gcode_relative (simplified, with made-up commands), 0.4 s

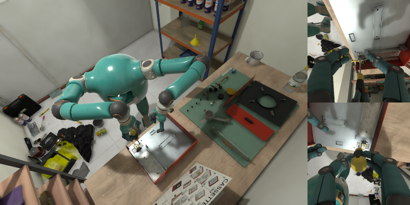R 474 76 207, 5 2 -100, 69 -72 2, 22, tips 0 -21 145, 12 17 145, -12 19 146. L 428 192 142, 11 -35 -93, 96 27 1, 46, tips 0 32 145, 12 -31 147, -12 -31 146. Base. Camera 820 223 972, -56 -1 -83, 17 98 -13

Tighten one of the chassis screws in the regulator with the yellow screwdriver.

T1 G91 G1 X-2.4 Y-0.2 Z0.3 A0.4 B0.3 C45.7 S7.3
T2 G91 G1 X0.0 Y0.0 Z0.0 A0.0 B0.0 C0.0 S45.4
